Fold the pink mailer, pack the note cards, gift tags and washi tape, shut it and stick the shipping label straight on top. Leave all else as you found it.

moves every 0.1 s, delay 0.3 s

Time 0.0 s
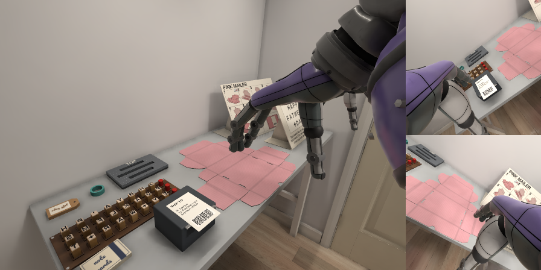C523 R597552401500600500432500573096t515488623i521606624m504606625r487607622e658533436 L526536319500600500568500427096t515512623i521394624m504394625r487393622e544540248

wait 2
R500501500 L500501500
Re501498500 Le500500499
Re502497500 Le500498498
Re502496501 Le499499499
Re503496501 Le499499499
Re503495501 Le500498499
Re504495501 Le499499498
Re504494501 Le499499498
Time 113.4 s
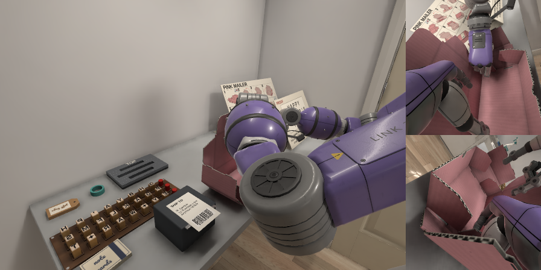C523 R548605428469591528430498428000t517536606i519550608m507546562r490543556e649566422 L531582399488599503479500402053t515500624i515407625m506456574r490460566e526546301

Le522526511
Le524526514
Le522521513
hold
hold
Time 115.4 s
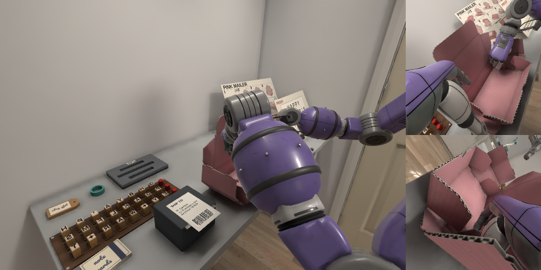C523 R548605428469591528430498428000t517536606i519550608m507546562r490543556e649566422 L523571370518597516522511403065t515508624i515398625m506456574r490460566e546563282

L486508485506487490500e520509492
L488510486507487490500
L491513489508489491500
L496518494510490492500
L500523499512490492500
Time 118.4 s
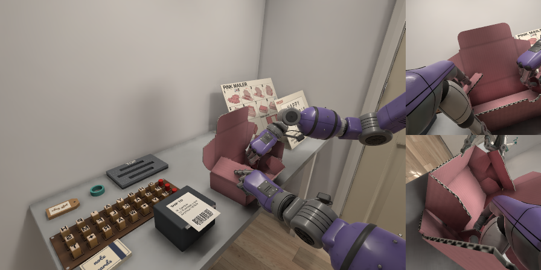C523 R548605428469591528430498428000t517536606i519550608m507546562r490543556e649566422 L533595378483568571560565453065t515508624i515398625m506456574r490460566e597574271

hold
hold
Lt501494500
Lt502489501
Lt503474502
Lt503474501
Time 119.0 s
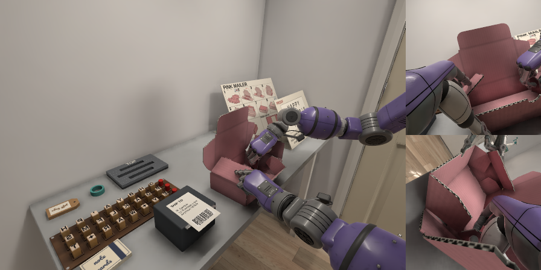C523 R548605428469591528430498428000t517536606i519550608m507546562r490543556e649566422 L533595378483568571560565452064t515506625i515399625m506456574r490460566e596574270

Lt503475500
Lt502477498
Lt502477497
Lt501477496
Lt501478495
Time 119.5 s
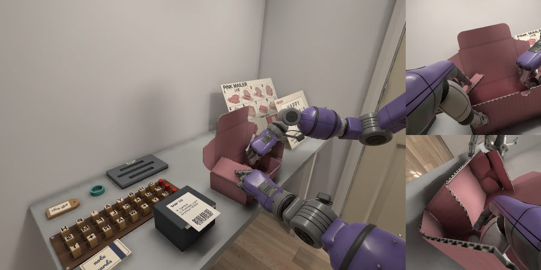C523 R548605428469591528430498428000t517536606i519550608m507546562r490543556e649566422 L533595378483568571559565452035t519477626i515399625m506456574r490460566e596574270

Lt499486496
Lt497497498
hold
L499501501499501499500
L499502501497504498500t496513502
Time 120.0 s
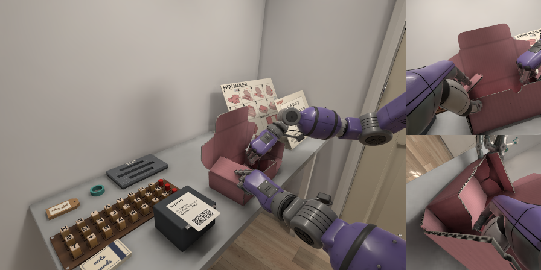C523 R548605428469591528430498428000t517536606i519550608m507546562r490543556e649566422 L533595378483568571559565452015t519457623i515398625m506456574r490460566e596574270

L498503501495508496500t496514501
L498504501494509495500
L498506501493507495500t498508499
L499507502491504496500t499499499
L500508502490499497500t501493500
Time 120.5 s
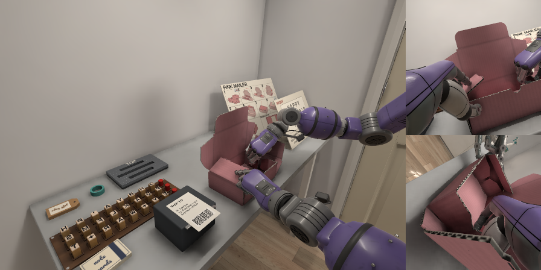C523 R548605428469591528430498428000t517536606i519550608m507546562r490543556e649566422 L533596377492573568558559443028t514471624i516399625m506456574r490460566e588573267

L500507502490495498500
L500507502491492499500t503487499
L500508502492491500500t503484497e528509525
L500508502492491499500t503481496e522506521
L500508501494494499500t503483495i498500500e512503513
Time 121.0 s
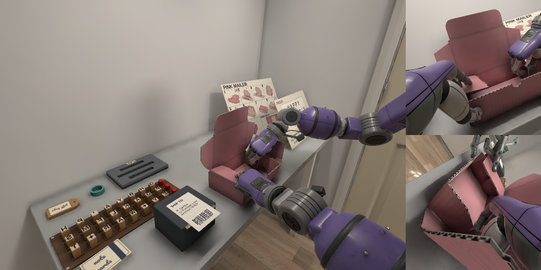C523 R548605428469591528430498428000t517536606i519550608m507546562r490543556e649566422 L534598377494582557560548437025t514468624i517399626m506456574r490460566e594576275

L499507501t501492497e505502506
Lt499506500i498500500e501501502
hold
L498506501499499498500t497517504
L498504501497498495500t497520504e493501501
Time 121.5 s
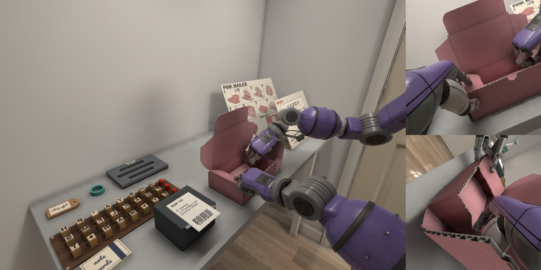C523 R548605428469591528430498428000t517536606i519550608m507546562r490543556e649566422 L534599377488586549566544439011t516453621i517398625m506456574r490460566e601578280

Rt504524484m500499501 L498502501495498491500t497520503e484502500
L497501501494498490500t500504501e480502501
L497500501494498490500t501493499e478502502
L497500501494498490500t502489499
L497500500494498491500
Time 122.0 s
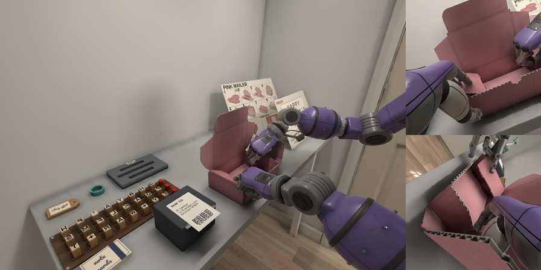C523 R548605428469591528430498428000t517536606i519550608m507546562r490543556e649566422 L534598377494589544571535439035t512477625i517398625m506456574r490460566e596578281

L498501500495499494500
hold
Lt500499500
L498504500499499498500
Lt501490498
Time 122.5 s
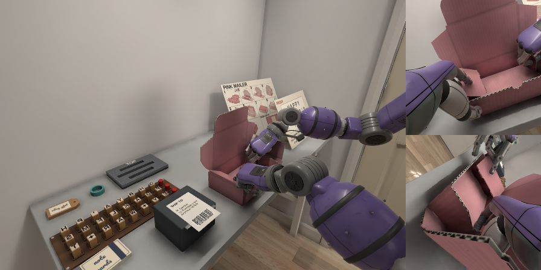C523 R548605428469591528430498428000t517536606i519550608m507546562r490543556e649566422 L534597377503592538575523438025t514467624i518398625m506456574r490460566e590579283

Lt501489498
hold
Lt502487496
Lt503484495
Lt503483494
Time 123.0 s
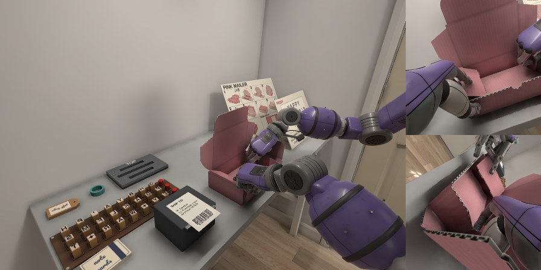C523 R548605428469591528430498428000t517536606i519550608m507546562r490543556e649566422 L535597377504592538575523438019t514460624i518397625m506456574r490460566e590579284

Lt503487495
Lt501495497
Lt500504500
hold
Lt502508503
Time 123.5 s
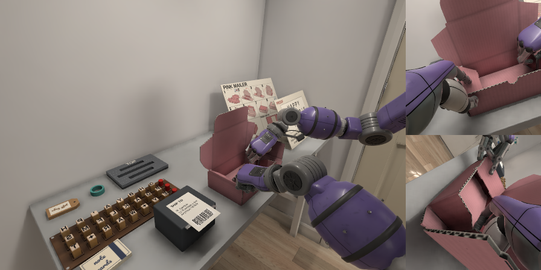C523 R548605428469591528430498428000t517536606i519550608m507546562r490543556e649566422 L534597377504593537575522438007t516448620i517396624m506456574r490460566e590579284

Lt504507502
Lt505504501
L499502500t505502500
Lt503497498
Lt501493497
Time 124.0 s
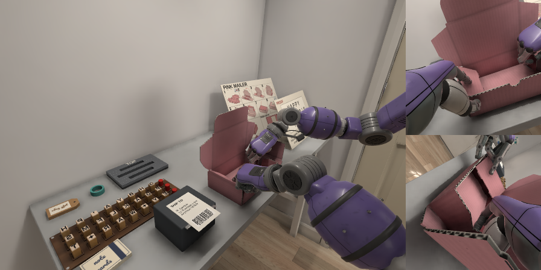C523 R548605428469591528430498428000t517536606i519550608m507546562r490543556e649566422 L534597377504593538575522438016t520457622i517396625m506456574r490460566e590579284

L499502500498499498500t500488495
L498501501496499496500t499488495
L498500501496499495500t499491497
L498500501496499494500t500496498
L498501501495498494500t501498499
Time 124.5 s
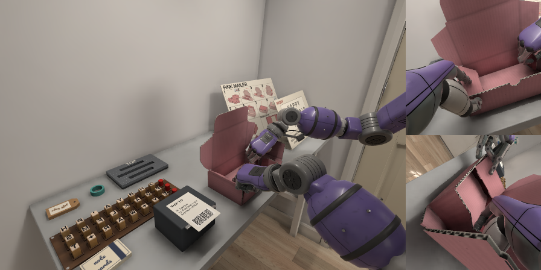C523 R548605428469591528430498428000t517536606i519550608m507546562r490543556e649566422 L534597377507594535576518438009t521450619i517396625m506456574r490460566e589580285

L497502501495498495500i498502500
hold
hold
L499503500
hold
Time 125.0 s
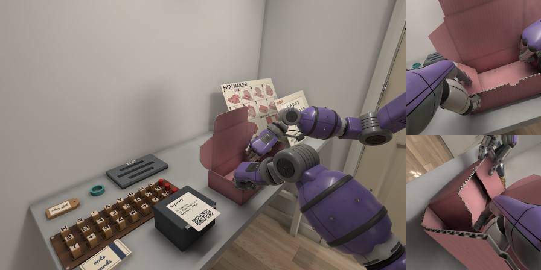C523 R548605428469591528430498428000t517536606i519550608m507546562r490543556e649566422 L534596377512595530578510438009t521451620i518397625m506456574r490460566e585580289

Rt503519489i504484488
R500507501t501507497i501494497m500500501
R500505501t500499500i500501500
R500503501t500498500
R500501501t500498500i500502501
Rt500497500i499503501
Rt500494500i499508500m500500502r500499502
Rt500488500i498514500m500498507r500499505
